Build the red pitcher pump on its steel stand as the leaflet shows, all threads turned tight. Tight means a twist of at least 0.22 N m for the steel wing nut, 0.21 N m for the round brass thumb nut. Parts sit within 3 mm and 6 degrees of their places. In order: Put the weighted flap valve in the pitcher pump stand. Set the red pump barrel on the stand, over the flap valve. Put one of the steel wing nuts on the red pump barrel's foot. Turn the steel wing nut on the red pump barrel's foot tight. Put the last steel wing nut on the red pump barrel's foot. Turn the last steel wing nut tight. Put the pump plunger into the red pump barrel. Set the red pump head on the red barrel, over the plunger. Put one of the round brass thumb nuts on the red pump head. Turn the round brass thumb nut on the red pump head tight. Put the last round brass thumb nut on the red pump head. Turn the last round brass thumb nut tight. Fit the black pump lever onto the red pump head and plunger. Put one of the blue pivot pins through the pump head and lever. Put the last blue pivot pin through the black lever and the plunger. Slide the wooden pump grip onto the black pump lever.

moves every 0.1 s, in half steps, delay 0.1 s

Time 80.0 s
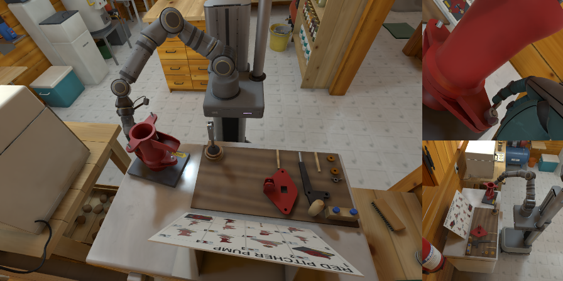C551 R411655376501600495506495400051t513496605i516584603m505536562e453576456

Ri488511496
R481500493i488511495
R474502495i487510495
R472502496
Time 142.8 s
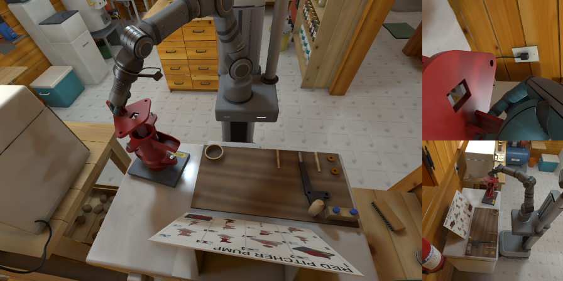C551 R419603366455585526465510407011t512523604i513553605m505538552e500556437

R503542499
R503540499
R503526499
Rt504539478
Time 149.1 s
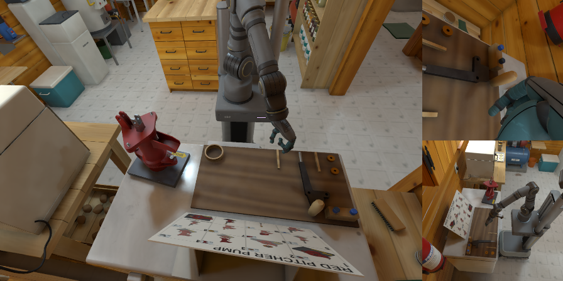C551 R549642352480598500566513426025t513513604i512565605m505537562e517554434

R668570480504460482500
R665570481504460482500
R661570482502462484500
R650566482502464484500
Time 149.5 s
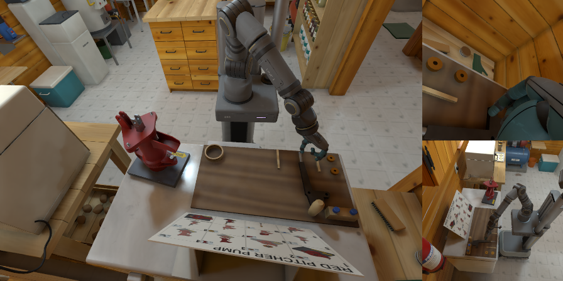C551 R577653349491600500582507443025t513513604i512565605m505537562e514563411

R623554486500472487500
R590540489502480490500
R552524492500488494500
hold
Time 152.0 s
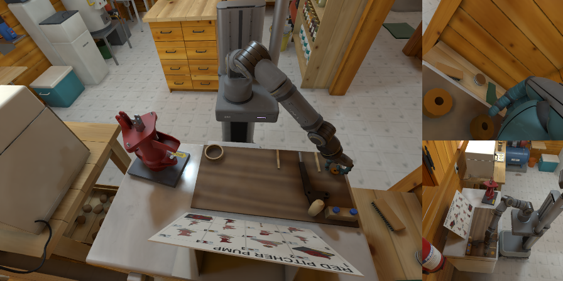C551 R602675345500600500592500461025t513513604i512565605m505537562e524584391

hold
Rt500503500i501498500
Rt500505500i501496500
Ri500496500
Rt500504500i500496500
Rt500504500i500496500
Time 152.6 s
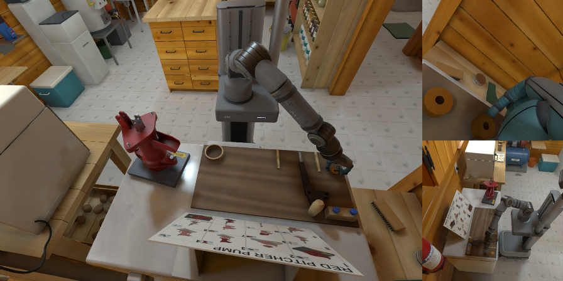C551 R602675345500600500592500461020t513517604i513562605m505537562e525584391

Ri500496500
Rt500504500i500496500
Rt500504500i500496500
Rt499500500i500499500
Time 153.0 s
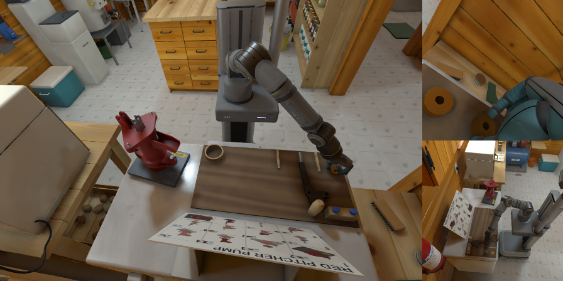C551 R602675345500600500592500461014t513520604i513558605m505537562e525584391

Rt500506499i501494499m500500499
Rt501512497i502488497m500500497
Rt501516495i502485495
R497496501m500500497
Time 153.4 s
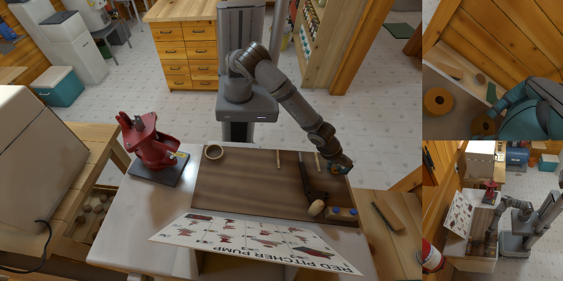C551 R602675345500600500592500461012t513522604i513557605m505537561e525584391

R497482501t501516495i501484495m500500497
R497464501
R496450499m500500497
R489446500500502500500
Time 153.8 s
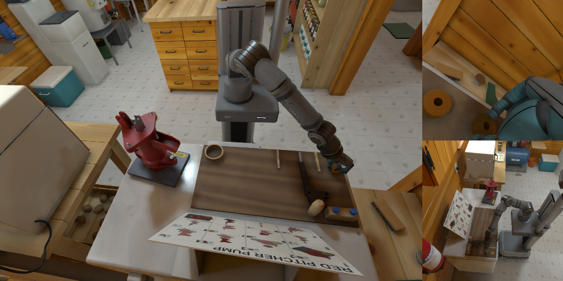C551 R602673345500600500592500461011t513523604i512556605m505537558e524583391

R464448499502512501500
R435450503503524503500m500500498
R393448505505540508500
R361444505508552512500
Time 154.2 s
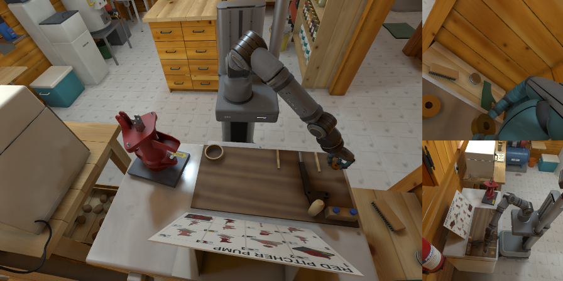C551 R598665345499600500590501456011t513523604i512556605m505537555e521576396

R340442504508560512500m500501498
R332442503508564512500
R328442502508564512500
R327442499507564511500
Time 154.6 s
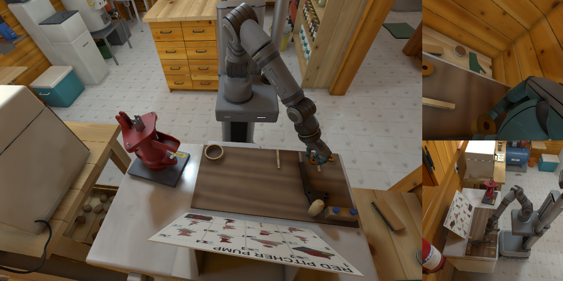C551 R574655346494600506572508431011t513523604i512556605m505538553e516563411

R326442496507564509500
R326442496505564508500
R326442496503564508500
R326442496502564507500
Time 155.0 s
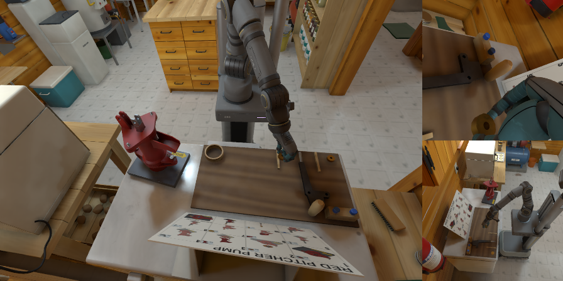C551 R545646346492599512541514410011t513523604i512556605m505538553e515556427

R326442496502564507500
R325444498500564504500
R325444500500564506500
R325444500498566506500
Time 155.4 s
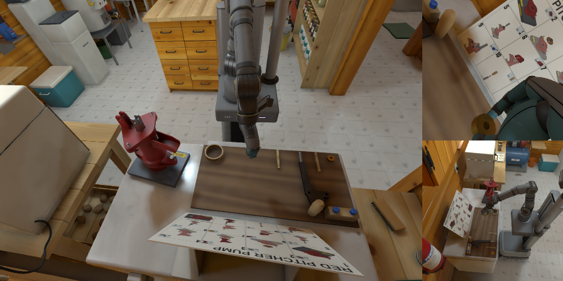C551 R517637346494599515506515401011t513523604i512556605m505538553e517554436

R327442501496566505500
R326444503494566504500
R326444503494566504500
R325444505494566504500
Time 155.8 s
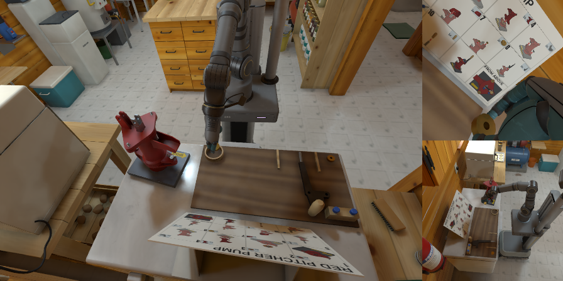C551 R489627346498599515469513406011t513523604i512556605m505538553e515554437

R327442505492568505500
R327442505490568505500
R328442508487570506500
R331446507487570506500
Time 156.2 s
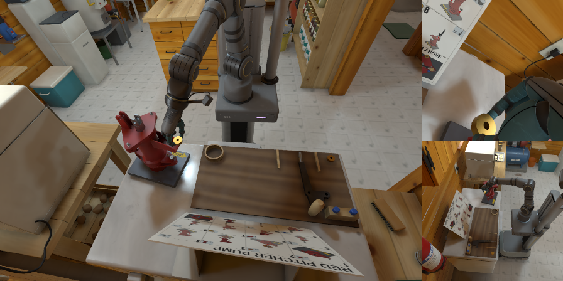C551 R460618347501599511435509424011t513523604i512556605m505538553e509555433

R340458504487566506500
R358474498489558507500e437534451
R390496491492544505500
R423512488494530504500t500515496i503484495
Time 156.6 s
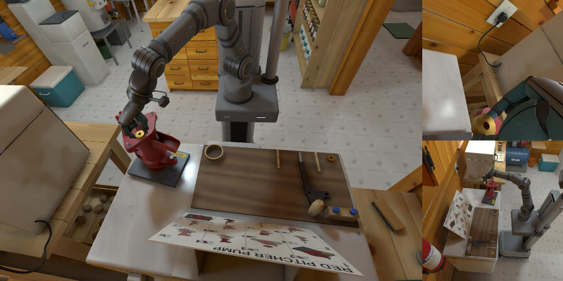C551 R434610348502600503411503454011t513523604i512556605m505538553e499559425

R459516489497518503500
R481510493
hold
hold
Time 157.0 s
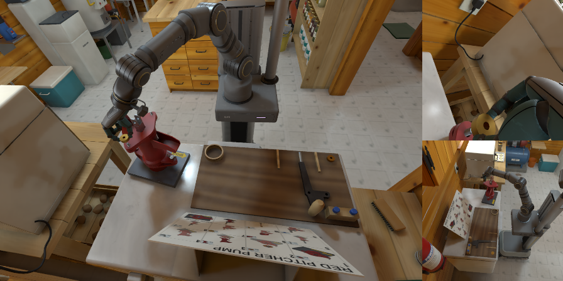C551 R424612346500600501406500467012t512523604i513556605m505538553e494563420

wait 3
R503500499
hold
R503500499
hold
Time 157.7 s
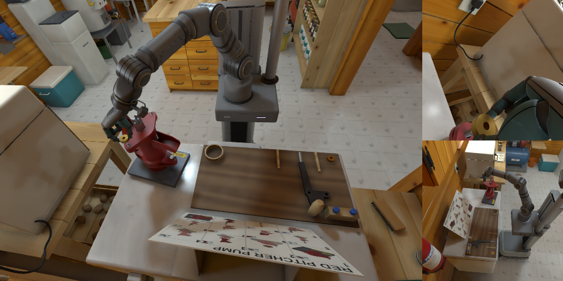C551 R424612346500600501406500467012t512523604i513556605m505538553e494563420

hold
R500506500497500501500
R500512500497500503500
R500514500496500505500
R500514500
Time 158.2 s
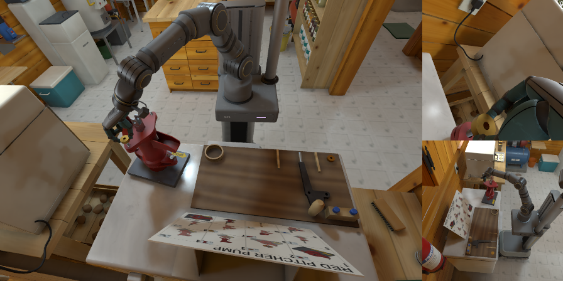C551 R424613346499600500406499467012t512523604i513556605m505538553e494563420

R500514500t502515496
R500514500
R500514500
R500512500
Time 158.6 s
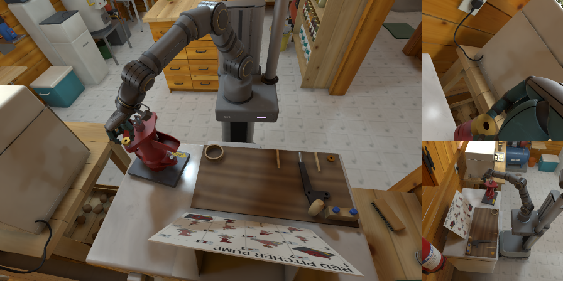C551 R424616346498600499406497467012t513523604i513556605m505538553e495562421

R500510500
hold
hold
Rt501512497i501488496
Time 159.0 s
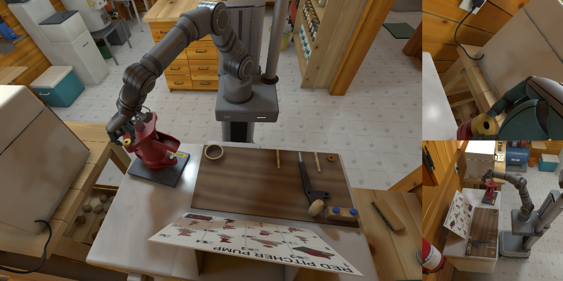C551 R424617346498600499406497467012t513522604i513557605m505538553e495563421

Rt500504499i500496499
Rt500499500i500501500
hold
Rt500498500i501501500
Rt500497500i500502500
Rt500493500i500506500m500500502
Ri500506500m500499505
Ri500504500m500498506
